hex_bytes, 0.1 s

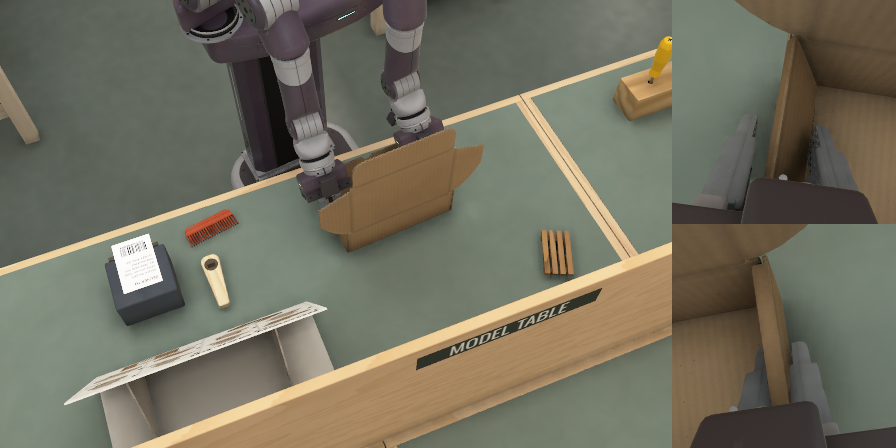R -55 1351 844, 24 82 -53, -91 0 -41, 13. L 150 1341 940, 32 79 -52, -90 9 -42, 41. Base. Camera 1380, -4 85 53, 100 4 0

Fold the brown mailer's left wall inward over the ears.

800800800800800800FF98087F67FB800800800930800800800
